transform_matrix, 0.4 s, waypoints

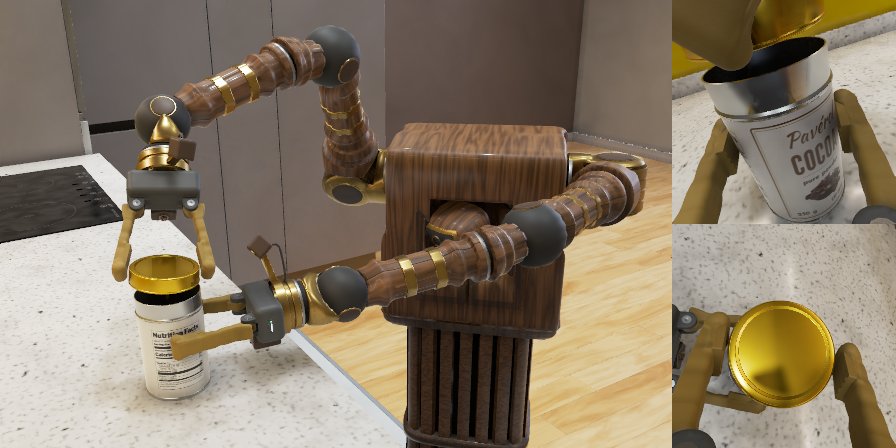R 634 -312 158, 68 30 -67, 49 -86 11, 84. L 631 -304 75, 57 -82 -4, -82 -57 0, 75. Camera 1283 90 467, -90 -26 -34, -27 96 -3
right matrix: 0.550 0.491 0.675 0.634 0.404 -0.864 0.299 -0.312 0.731 0.108 -0.674 0.158; gripper: 0.084
left matrix: 0.024 -0.818 0.574 0.631 -0.027 -0.575 -0.818 -0.304 0.999 0.004 -0.036 0.075; gripper: 0.075

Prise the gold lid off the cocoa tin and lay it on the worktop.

right matrix: 0.582 0.448 0.679 0.578 0.348 -0.892 0.290 -0.362 0.735 0.067 -0.675 0.166; gripper: 0.069
left matrix: 0.029 -0.819 0.574 0.631 -0.030 -0.574 -0.818 -0.304 0.999 0.006 -0.041 0.073; gripper: 0.059
